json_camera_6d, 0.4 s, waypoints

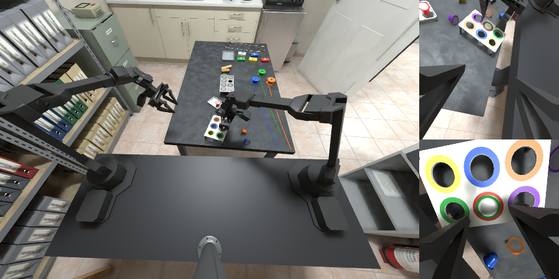R 82 -76 781, -6 53 85, 24 -82 52, 55. L -173 -156 674, 65 53 55, -3 74 -68, 66. Camera 692, 0 -54 -84
{"right": {"position": [0.082, -0.076, 0.781], "rotation": [-0.968, -0.237, 0.078, 0.242, -0.817, 0.523], "gripper": 0.055}, "left": {"position": [-0.173, -0.156, 0.674], "rotation": [0.762, -0.422, -0.491, -0.028, 0.736, -0.676], "gripper": 0.066}}

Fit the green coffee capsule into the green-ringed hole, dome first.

{"right": {"position": [0.084, -0.072, 0.794], "rotation": [-0.969, -0.227, 0.094, 0.242, -0.816, 0.524], "gripper": 0.054}, "left": {"position": [-0.173, -0.156, 0.674], "rotation": [0.761, -0.424, -0.491, -0.028, 0.735, -0.678], "gripper": 0.066}}
